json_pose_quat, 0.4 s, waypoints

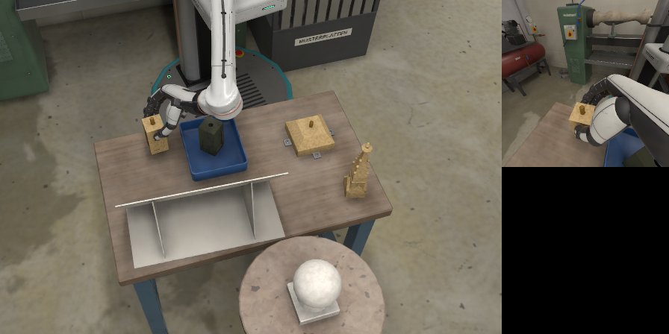R 516 -431 120, -5 -59 -81, -100 8 1, 48, tips 20 32 176, 33 101 178, 8 102 178, -14 58 84, -30 58 76. Base. Camera 1544 -648 1420, -50 26 -83, 44 90 2
{"arm": {"position": [0.516, -0.431, 0.120], "rotation": [0.230, 0.646, -0.698, 0.209], "gripper": 0.048, "thumb": [0.020, 0.032, 0.176], "index": [0.033, 0.101, 0.178], "middle": [0.008, 0.102, 0.178], "ring": [-0.014, 0.058, 0.084], "little": [-0.030, 0.058, 0.076]}, "base": [0.000, 0.000, 0.000]}

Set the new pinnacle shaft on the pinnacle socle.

{"arm": {"position": [0.516, -0.426, 0.129], "rotation": [0.229, 0.652, -0.692, 0.210], "gripper": 0.033, "thumb": [0.024, 0.062, 0.168], "index": [0.032, 0.085, 0.174], "middle": [0.008, 0.086, 0.173], "ring": [-0.014, 0.060, 0.080], "little": [-0.031, 0.060, 0.072]}}
